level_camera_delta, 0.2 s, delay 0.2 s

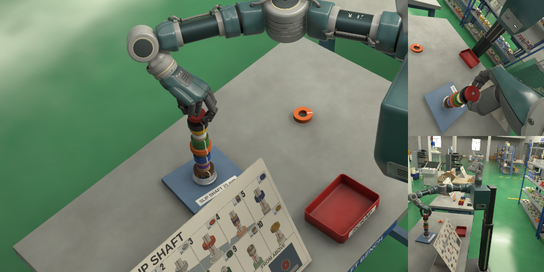R -111 1133 1133, 0 100 0, 92 0 -40, 38, tips 15 19 125, 24 73 125, 6 72 125, -10 43 56, -22 42 51. Base. Camera 1396, -6 73 68, 100 8 0

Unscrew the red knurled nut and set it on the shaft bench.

R501501501500582500517t500491499i500509500m500509500r500499503l500499503 B500500500
